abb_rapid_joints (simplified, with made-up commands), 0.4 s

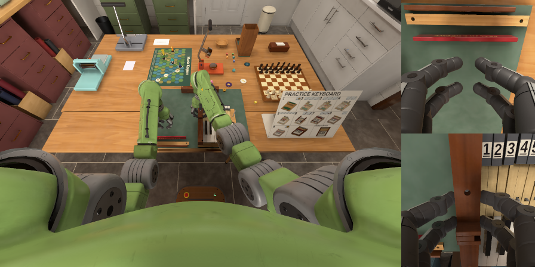R joints -21 23 40 35 138 123 -111, 579 2 887, -3 1 -100, 0 -100 -1, 23, tips 18 -20 145, 18 20 146, -18 20 146, -18 -20 146. L joints 0 -23 80 53 54 -140 -37, 480 199 928, 1 1 -100, 1 100 1, 14, tips 19 15 147, 18 -15 147, -18 -15 146, -18 15 146. Torso joints 745. Base. Head 0 63. Camera 98 1 1571, 45 0 -89, 0 -100 0
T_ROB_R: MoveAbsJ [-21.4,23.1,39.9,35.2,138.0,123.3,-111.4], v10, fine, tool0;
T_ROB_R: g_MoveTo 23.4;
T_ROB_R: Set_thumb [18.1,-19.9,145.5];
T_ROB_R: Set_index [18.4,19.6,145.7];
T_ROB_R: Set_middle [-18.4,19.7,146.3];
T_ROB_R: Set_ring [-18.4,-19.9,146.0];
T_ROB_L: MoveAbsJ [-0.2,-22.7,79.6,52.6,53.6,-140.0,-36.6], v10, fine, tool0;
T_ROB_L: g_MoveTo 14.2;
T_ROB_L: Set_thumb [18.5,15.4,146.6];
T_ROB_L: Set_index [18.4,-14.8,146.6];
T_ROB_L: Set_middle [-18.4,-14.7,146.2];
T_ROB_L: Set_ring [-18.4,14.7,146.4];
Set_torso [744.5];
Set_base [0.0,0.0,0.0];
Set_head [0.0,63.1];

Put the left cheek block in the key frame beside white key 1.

T_ROB_R: MoveAbsJ [-21.5,23.5,38.0,35.0,139.1,121.7,-110.3], v30, fine, tool0;
T_ROB_R: g_MoveTo 8.3;
T_ROB_R: Set_thumb [18.1,0.9,136.6];
T_ROB_R: Set_index [18.4,-12.5,130.7];
T_ROB_R: Set_middle [-18.4,-13.0,129.6];
T_ROB_R: Set_ring [-18.4,12.2,130.0];
T_ROB_L: MoveAbsJ [-0.2,-22.8,79.6,52.6,53.6,-140.0,-36.6], v10, fine, tool0;
T_ROB_L: g_MoveTo 13.8;
T_ROB_L: Set_thumb [18.5,15.0,146.8];
T_ROB_L: Set_index [18.4,-14.7,146.7];
T_ROB_L: Set_middle [-18.4,-14.4,146.1];
T_ROB_L: Set_ring [-18.4,15.2,146.7];
Set_base [-0.2,0.0,0.0];
Set_head [0.0,62.9];
